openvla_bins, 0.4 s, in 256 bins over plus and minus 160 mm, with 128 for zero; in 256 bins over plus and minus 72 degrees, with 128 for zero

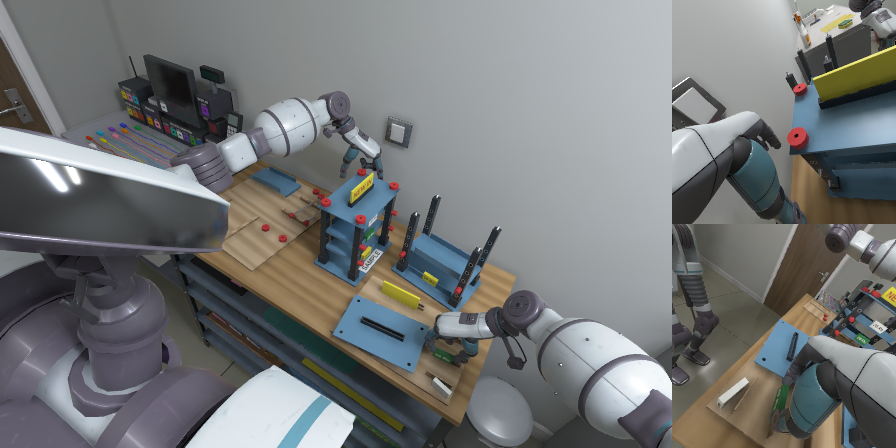R 276 324 905, -7 75 66, -87 -37 33, 26, tips 22 25 153, 22 88 154, 9 54 86. L 88 -162 1204, -6 74 67, -99 -14 6, 73, tips 21 5 153, 21 -122 155, 9 -54 93. Base. Camera 890, 5 -74 -67

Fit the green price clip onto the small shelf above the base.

129 113 114 128 128 128 23 128 128 128 128 128 128 128 128 124 128 128 128 128 128 128 157 128 128 128 128 128 128 128 128 128 128 128 128
